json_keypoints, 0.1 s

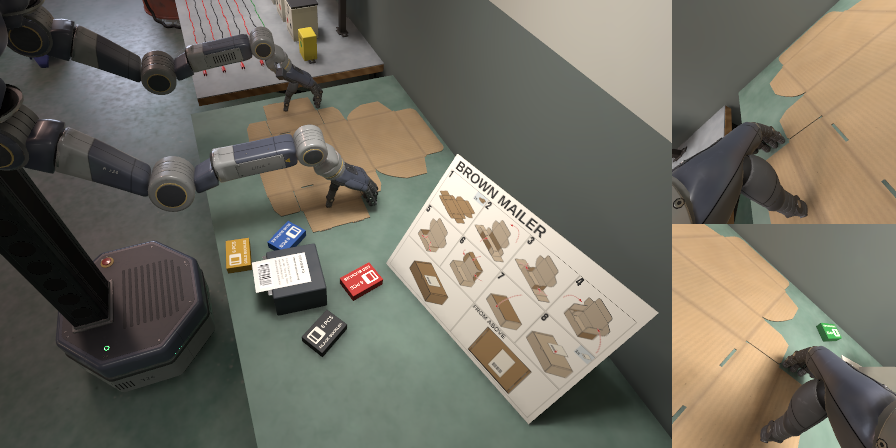R 729 -282 19, -8 0 -100, 100 1 -8, 89, tips 15 -5 124, 21 98 126, 3 100 125, -13 99 122, -28 99 105. L 724 149 19, -9 1 -100, -100 -1 9, 88, tips 15 4 125, 21 -98 125, 4 -99 125, -12 -99 122, -28 -99 105. Base. Camera 459 -998 838, 20 61 -77, 95 -32 0
{"right": {"points": [738.7, -281.3, 138.2, 674.5, -282.3, 23.1, 783.3, -281.2, 14.1], "thumb": [14.7, -5.3, 124.5], "index": [21.3, 98.1, 125.6], "middle": [3.5, 99.6, 125.0], "ring": [-13.0, 99.1, 121.6], "little": [-28.1, 99.1, 105.2]}, "left": {"points": [734.5, 148.7, 138.3, 670.3, 149.1, 23.3, 778.2, 149.7, 14.1], "thumb": [15.1, 4.5, 124.8], "index": [21.0, -98.5, 125.2], "middle": [4.0, -99.1, 125.0], "ring": [-12.4, -98.9, 121.6], "little": [-28.2, -99.1, 105.1]}, "base": [0.0, 0.0, 0.000]}

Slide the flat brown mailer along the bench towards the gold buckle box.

{"right": {"points": [727.0, -270.2, 137.1, 661.9, -270.8, 22.6, 770.3, -269.6, 12.6], "thumb": [14.8, -5.4, 124.5], "index": [21.3, 98.9, 125.7], "middle": [3.8, 98.8, 125.3], "ring": [-12.9, 99.3, 121.6], "little": [-28.0, 99.3, 105.2]}, "left": {"points": [723.7, 152.3, 136.5, 659.2, 152.8, 21.8, 766.9, 153.4, 12.2], "thumb": [15.3, 4.8, 124.7], "index": [21.0, -98.1, 125.1], "middle": [4.1, -98.3, 125.2], "ring": [-12.5, -98.8, 121.6], "little": [-28.2, -99.1, 105.5]}, "base": [-0.2, 0.0, 0.000]}
